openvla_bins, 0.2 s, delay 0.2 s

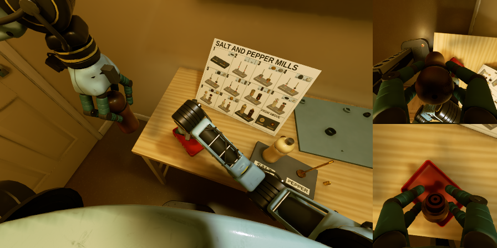R 21 27 610, 7 22 97, 98 16 -11, 35, tips 19 -26 131, 19 26 131, -19 31 132, -19 -30 132. L -170 -40 365, 3 53 84, 26 -82 51, 35, tips 19 26 131, 19 -26 131, -19 -26 131, -19 27 131. Base. Camera 608, 0 -53 -84

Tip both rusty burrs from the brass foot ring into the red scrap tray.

128 132 135 99 123 131 81 128 128 128 128 128 128 128 128 128 128 128 128 128 128 128 128 128 128 46 128 128 128 128 128 128 128 128 128 128 128 128 128 128 128
